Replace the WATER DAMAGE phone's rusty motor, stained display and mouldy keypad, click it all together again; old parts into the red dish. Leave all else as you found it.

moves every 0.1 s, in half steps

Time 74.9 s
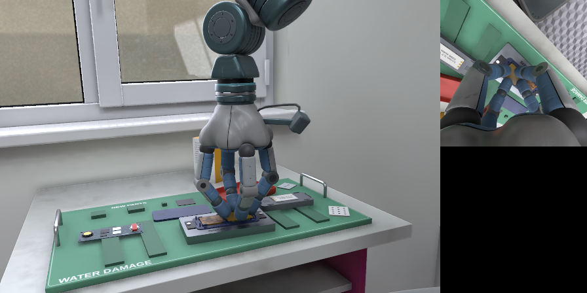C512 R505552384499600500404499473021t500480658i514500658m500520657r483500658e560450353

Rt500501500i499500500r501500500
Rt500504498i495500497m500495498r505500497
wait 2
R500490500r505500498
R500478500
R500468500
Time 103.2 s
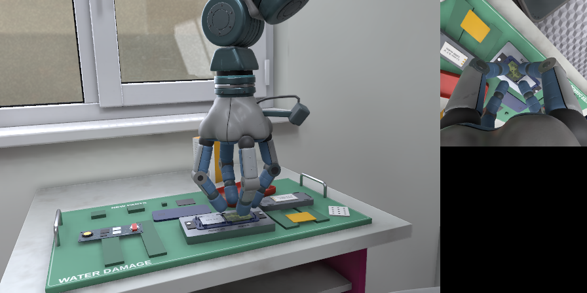C512 R505549384500600500404500474030t500476658i524500658m500525658r475500658e561450352

Rt500504499i497500499m500497498r503500498
Rt500501500i498500500m500497500r503500500
R500506500
R501514498
R501516498t500499500
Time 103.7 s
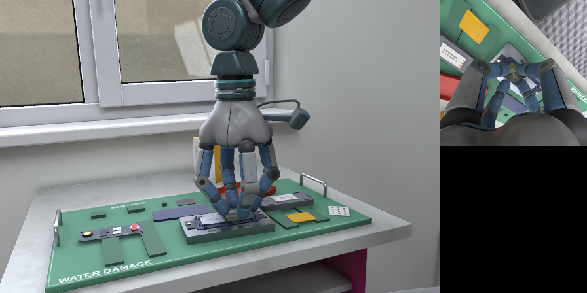C512 R506551384500600500404500474026t500478658i523500658m500522658r477500658e560451353

R500512500
hold
hold
R500500500t500505500i495500500m500494500r506500500
hold
Rt500505500i495500500m500494500r506500500
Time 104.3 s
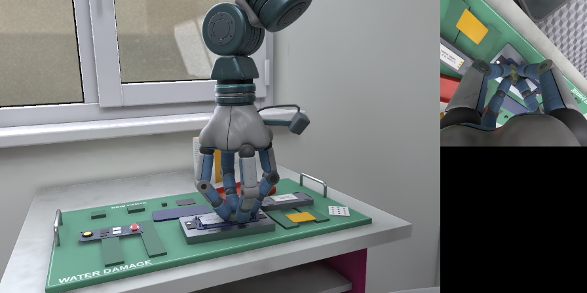C512 R505552384500600500404500474020t500481658i520500658m500520658r481500658e560451353

Rt500501500i494500500m500499500r506500500
R500502500i495500500m500499499r506500500
Ri494500499r501500499
Rt500502499i499500499m500497498r503500498
Rt500503499i498500498m500495498r504500498
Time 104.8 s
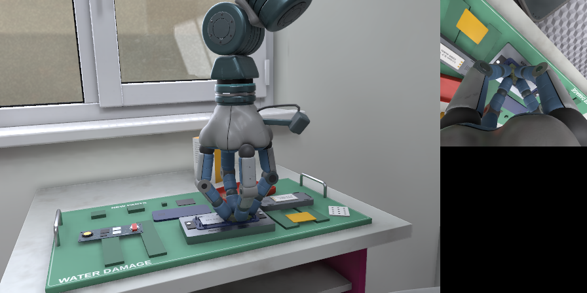C512 R505552384500600500404500474020t500481658i515500658m500520658r484500658e560451353

hold
hold
R500492500
R500480500
R500468500
R500466504
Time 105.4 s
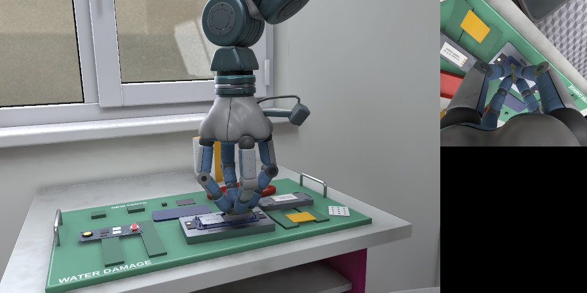C512 R505548384500600500404500474020t500481658i515500657m500520658r484500659e561450352

R506474527
R510488552500504500500
R516500574500506500500
R518506586500508500500
R520510591500508500500
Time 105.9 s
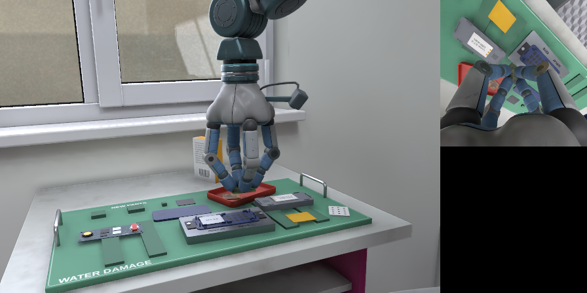C512 R509545399500600499403499477020t500481658i515500657m500520658r484500659e560452358

R520514591500508500500
R519516587500506500500
R516518579502506501500
R512524558502506501500
R508528536
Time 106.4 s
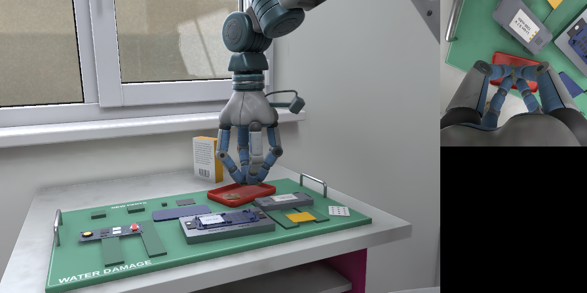C512 R513550420499600498401499483020t500481658i515500657m500520658r484500659e556458370

R504526517e498516514
R500520504
R500512500
R500508500
R500504500
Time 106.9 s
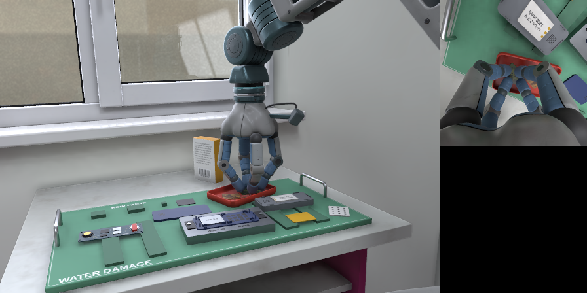C512 R514555423499600499401499484020t500481658i516500657m500520658r484500659e556460372

hold
hold
hold
hold
Rt500501499i499500500m500497499r502500499
